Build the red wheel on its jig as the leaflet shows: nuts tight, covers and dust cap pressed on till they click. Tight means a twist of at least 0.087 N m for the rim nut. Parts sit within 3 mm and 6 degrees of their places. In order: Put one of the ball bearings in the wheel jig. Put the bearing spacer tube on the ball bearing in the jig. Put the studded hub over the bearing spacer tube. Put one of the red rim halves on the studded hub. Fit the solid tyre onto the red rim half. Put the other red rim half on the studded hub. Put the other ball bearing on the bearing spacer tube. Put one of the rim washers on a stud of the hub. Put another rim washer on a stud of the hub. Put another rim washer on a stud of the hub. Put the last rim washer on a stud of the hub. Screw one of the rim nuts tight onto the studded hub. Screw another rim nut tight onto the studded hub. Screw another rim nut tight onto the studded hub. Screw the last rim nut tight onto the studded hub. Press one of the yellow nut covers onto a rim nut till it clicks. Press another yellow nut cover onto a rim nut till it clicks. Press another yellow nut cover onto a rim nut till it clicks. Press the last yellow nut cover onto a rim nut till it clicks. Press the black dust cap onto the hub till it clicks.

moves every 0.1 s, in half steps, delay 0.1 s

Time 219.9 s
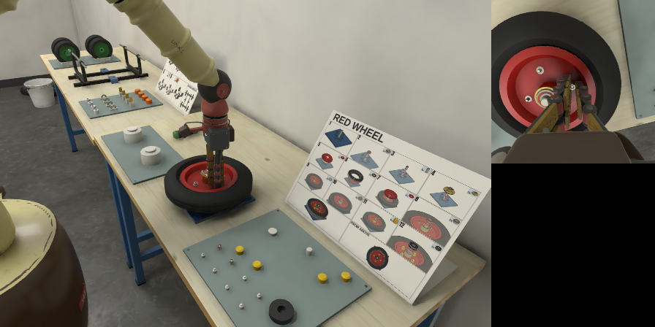C532 R482636449500600500529500404006e420494406

hold
hold
hold
R498496495500498500500
R496496494500486500500
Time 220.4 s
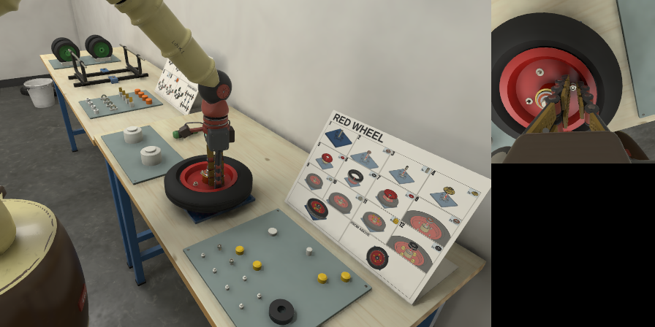C532 R482636449500600500528500404012e420494406

R498496495500470500500
R513496505500462500500
R524496515500462500500
R520496520501464498500
R502498513501464498500
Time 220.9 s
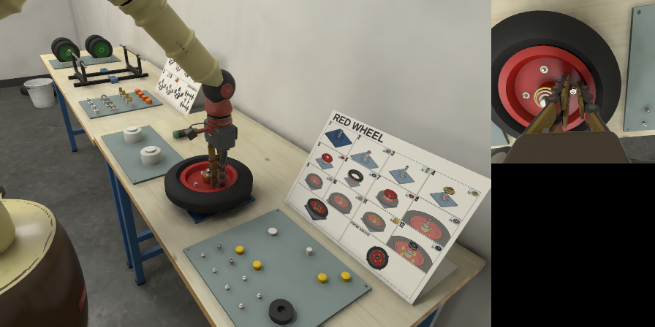C532 R485636451500600500553500415012e421496407

R479496494501476498500
R468494478500488500500
R475496474
R487498476
R512496502
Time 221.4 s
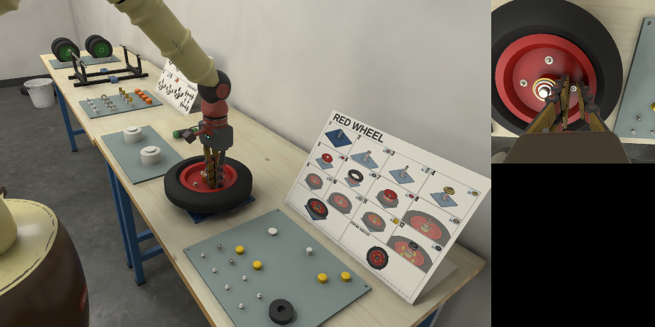C532 R482636449501600500566500425012e419494406

R527498520
R520498522
R500498511
R478496490
R469494474503500499500
